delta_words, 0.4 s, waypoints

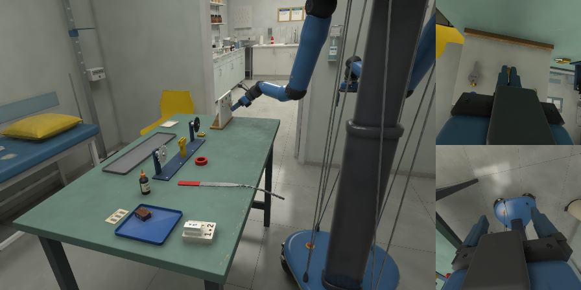R 703 432 1437, 0 100 0, 95 0 -32, 94. L 72 471 1591, -75 62 24, -32 -1 -95, 7. Base. Camera 1423, -2 41 91, 100 5 0

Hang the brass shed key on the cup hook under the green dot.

R right 0 L left 10 down 6 away 2 tipaway 5 tipleft 14 close 7 B500500500
